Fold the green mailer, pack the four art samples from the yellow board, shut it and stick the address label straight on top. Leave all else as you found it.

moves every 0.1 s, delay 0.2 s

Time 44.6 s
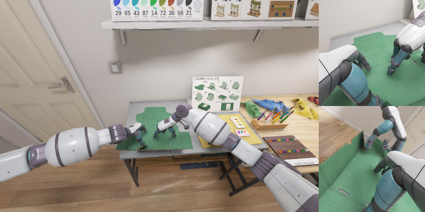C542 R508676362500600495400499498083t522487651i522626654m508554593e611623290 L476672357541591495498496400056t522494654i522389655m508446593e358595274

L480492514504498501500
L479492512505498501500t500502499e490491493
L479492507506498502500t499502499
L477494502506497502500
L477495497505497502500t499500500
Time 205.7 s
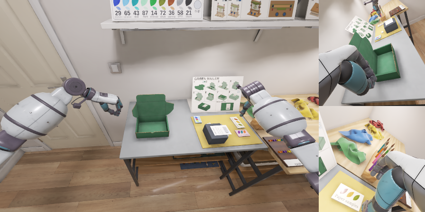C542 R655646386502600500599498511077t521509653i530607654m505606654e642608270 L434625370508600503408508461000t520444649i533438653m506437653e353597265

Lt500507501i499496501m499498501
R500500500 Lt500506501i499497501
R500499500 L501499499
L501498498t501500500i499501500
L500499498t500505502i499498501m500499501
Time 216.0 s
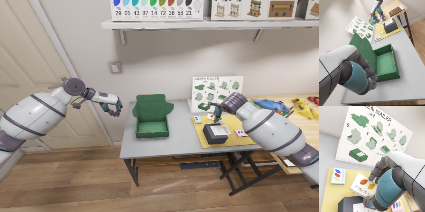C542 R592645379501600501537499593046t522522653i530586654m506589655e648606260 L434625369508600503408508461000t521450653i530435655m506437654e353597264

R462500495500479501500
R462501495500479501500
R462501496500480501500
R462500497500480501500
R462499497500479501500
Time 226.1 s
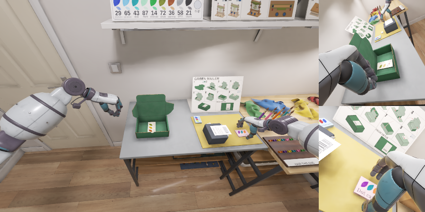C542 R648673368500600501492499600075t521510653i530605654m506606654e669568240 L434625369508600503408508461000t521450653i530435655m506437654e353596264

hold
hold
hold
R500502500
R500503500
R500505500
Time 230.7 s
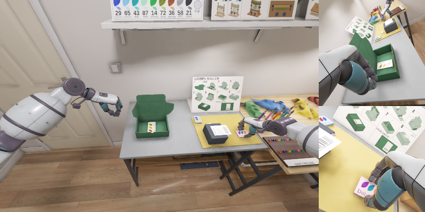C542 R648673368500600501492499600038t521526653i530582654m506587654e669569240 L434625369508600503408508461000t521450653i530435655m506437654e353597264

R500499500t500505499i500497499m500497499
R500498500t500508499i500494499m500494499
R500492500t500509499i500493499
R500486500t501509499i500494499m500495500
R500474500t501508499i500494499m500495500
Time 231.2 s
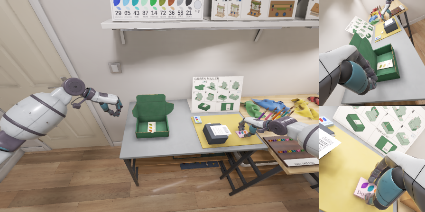C542 R648672368500600501492499600024t522535652i530576653m506580653e669568240 L434625369508600503408508461000t521450653i530435655m506437654e353596264

R500468500t499496502i500503502m500500501
R500477500t499497502i500501502m500498501
R499493499t499499502i500500502m500497501
Rt500504500i500496500
Rt500506500i500494500m500495500
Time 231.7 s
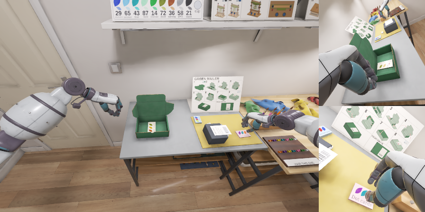C542 R648662368500600501492499600020t522536653i530575655m506577655e671559240 L434625369508600503408509461000t521450653i530435655m506437654e353597264

Rt500506500i500494500m500495500
Ri500495500m500495500
Rt500504500i500494500m500495500
Rt500505500m500495500
Rm500495500
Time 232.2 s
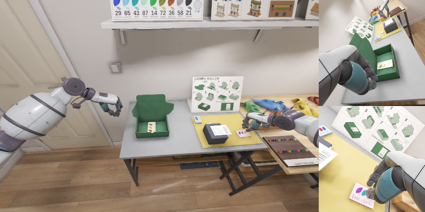C542 R648662368500600501492499600004t522544653i530567655m506569655e671559240 L434625369508600503408508461000t521450653i530435655m506437654e353596264

R500499500t499505500
Rt499505500
R500498501t500504498i500497498m500498499
Rt501509497i500493497m500497498
Rt501510496m500497498
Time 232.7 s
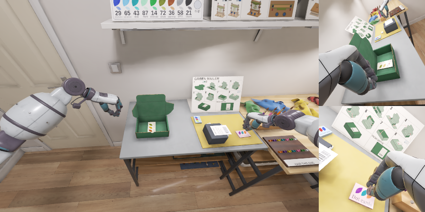C542 R648661368500600501492499600000t521549654i530565655m506564655e671559240 L434625369508600503408508461000t521450653i530435655m506437654e353596264

Rt501505499i500496499m500499500
Rt500502500i500498500m500501501
hold
R500501499t500500499i500500499m500503500
R500502499t500499500i500502499m500504500
R500502499t500495500i500507499m500508500
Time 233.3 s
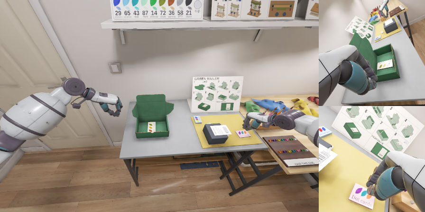C542 R648661368500600501492499600000t521550653i530565655m506563654e671559240 L434625369508600503408508461000t521450653i530435655m506437654e353597264

R500502500500499500500t500498500i500503500m500504500
R501502500t501495500i500505500m500505500
R501502500t501498500
R500502499t500494500i500506500m500505500
R500502499500499500500t500498500i500503500m500502500
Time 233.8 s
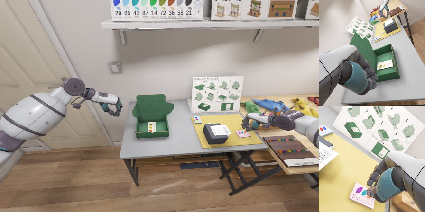C542 R648662368500600501491499600004t521546653i530570654m506571654e671559240 L434625369508600503408508461000t521450653i530435655m506437654e353596264

R500502499t500495500i500505500m500505500
R501502500t500498500i500502500m500503500
R500502500t500494500i500505500m500506500
R500502500500499500500t500497500i500502500m500502500
R500502499t500495500i499505500m500505500
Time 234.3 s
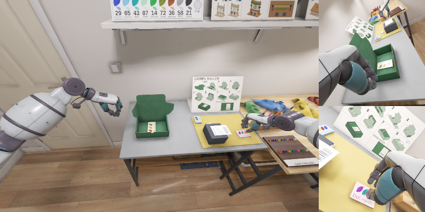C542 R649663368500600501490499600016t521540653i530576654m506576654e671560240 L434625369508600503408508461000t521450653i530435655m506437654e353597264

Rt500498500i499503500m500502500
R500502499t500495500i500506500m500505500
R500502500500499500500t500497500i500502500m500502500
Rt500494500i500505500m500505500
R501501500t500497500i500502500m500502500
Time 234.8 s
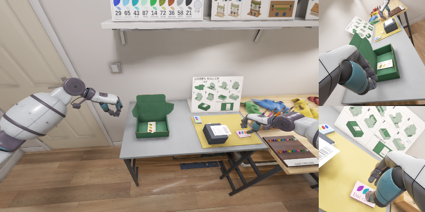C542 R649664367500600501489499599028t521534653i530582654m506582654e671560240 L434625369508600503408508461000t521450653i530435655m506437654e353596264

R500502500500499500500t500495500i500505500m500505500
R500502499t500498500i500502500m500502500
R500502499t501495500i500505500m500505500
R501502499t501497500i500502500m500502500
R500502500500499500500t500495500i500505500m500505500
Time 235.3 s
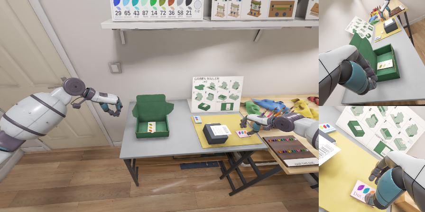C542 R649665367500600501488499599038t521529653i530587654m506587654e670561240 L434625369508600503408508461000t521450653i530435655m506437654e353596264

R500502500t500498500i500502500m500502500
R500502500t500495500i500505500m500505500
R500505499t500498500i500502500m500502500
R500512500t500495500i500505500m500505500
R501519500500499500500t500493500i500507500m500507500
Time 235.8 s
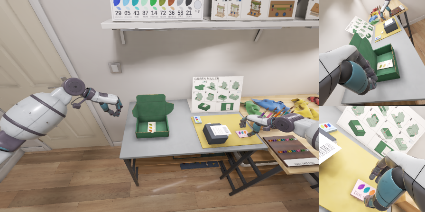C542 R649666367500600501487499599049t521524653i530593654m506593654e670562240 L434625369508600503408508461000t521450653i530435655m506437654e353596264

R501520500t500490500i500510500m500510500
R500514500t500489500i500510500m500510500
R500507500
hold
hold
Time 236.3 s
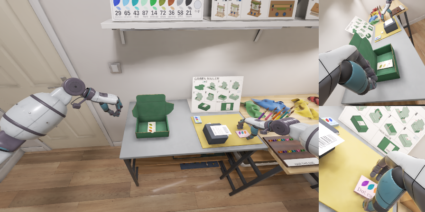C542 R649674367500600501486499599072t521512653i530604654m506604654e669568240 L434625369508600503408508461000t521450653i530435655m506437654e353596264

Rt500506500i500496500m500498500
Rt500508500i500494500m500495500
hold
Rt500505500i500494500m500495500
Rt500504500i500495500m500495500
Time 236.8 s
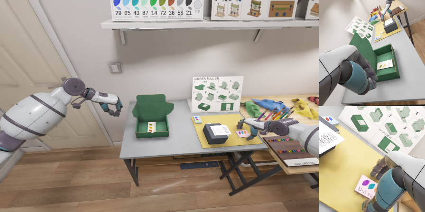C542 R649674367500600501486499599067t521515653i530602654m506603654e669568240 L434625369508600503408508461000t521450653i530435655m506437654e353597264

Ri500495500
Rt500503500i500495500m500496500
Rt500503500i500496500m500495500
Rt500503500i500496500
Rt500504500i500496500m500496500
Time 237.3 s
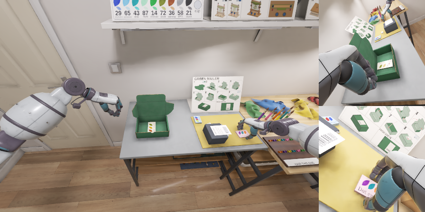C542 R649674367500600501486499599055t521520653i530594654m506597654e669568240 L434625369508600503408508461000t521450653i530435655m506437654e353597264

Ri500496500m500496500
Rt500504500i500496500m500496500
Rt500499500i500501500m500496500
Rm500499500
Rt500504500i500498500
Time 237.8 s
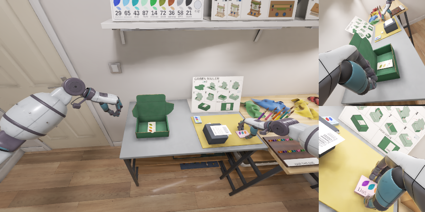C542 R649674367500600501486499599046t521523653i530590654m506590654e669568240 L434625369508600503408508461000t521450653i530435655m506437654e353596264

Rt501506500i500496500
Rm500499500
Rt500506499i500496499m500497499
Ri500496499m500497500
R500501500t500505499
R500500500t500505499i500497500
Rt501505500i500497500m500498500
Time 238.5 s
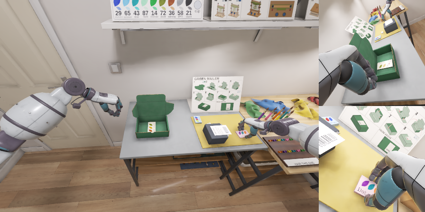C542 R649674367500600501486499599039t521528653i530587654m506589654e669568240 L434625369508600503408508461000t521450653i530435655m506437654e353597264

Rt501505500i500497500
R500500500t501505499m500497499
R500499500t501505499i500496499
R501498500m500497499
R501497500t500507499i500495499
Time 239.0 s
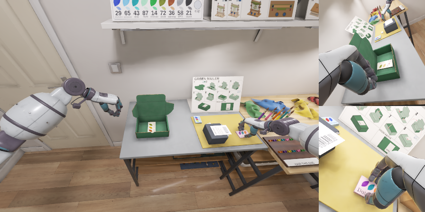C542 R649673367500600501486499599035t522532652i530585654m506588655e669568240 L434625369508600503408508461000t521450653i530435655m506437654e353597264

R500497500m500496499
R500495500t501509498i500495499
R500490500
R500482500
R500474500
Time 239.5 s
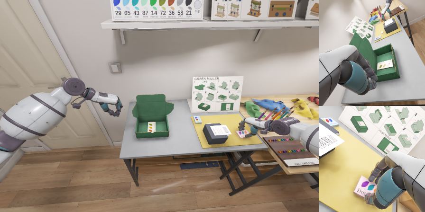C542 R649672367500600501486499599034t521531653i530584654m506588654e670565240 L434625369508600503408508461000t521450653i530435655m506437654e353596264

R500472500
R500482500
hold
hold
hold
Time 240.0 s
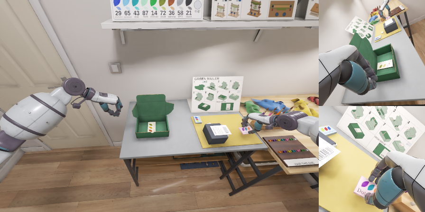C542 R649661367500600501486499599034t521531653i530584654m506588654e671557240 L434625369508600503408509461000t521450653i530435655m506437654e353597264

R495482500500499500500
R487466500500497500500
R476462502500494500500
R464477502500491500500
R452489504500488500500
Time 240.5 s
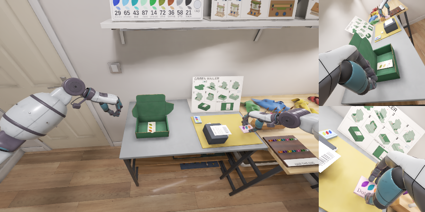C542 R646653367500600501483499599034t521531653i530584654m506588654e671550240 L434624369508600503408508461000t521450653i530435655m506437654e353596264

R446496505500486500500
R442500505499485500500
R441500505499485500500
R440500505500484501500
R441500505500485501500
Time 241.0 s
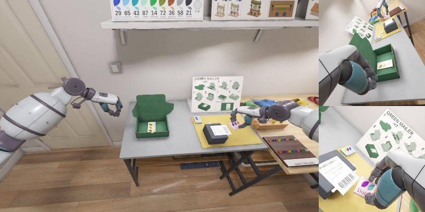C542 R620649369500600501462499592034t522531653i530584654m506588654e669566243 L434625369508600503408508461000t521450653i530435655m506437654e353596264

R442500505500485500500e484537522
R442500505500485500500e482535525
R441500505500485500500e480534527
R441501505499485500500
R442500505500485500500
